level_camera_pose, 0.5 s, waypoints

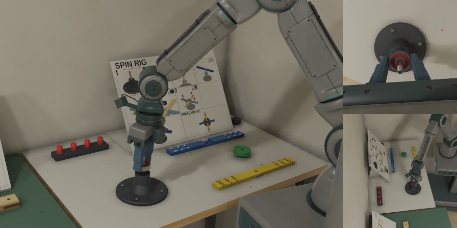R -48 552 1041, -9 99 5, 42 0 91, 41. Camera 641, 2 37 93, 100 -5 0
R488638510491599505542500591041

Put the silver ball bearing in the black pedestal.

R488641510491599505542500591031
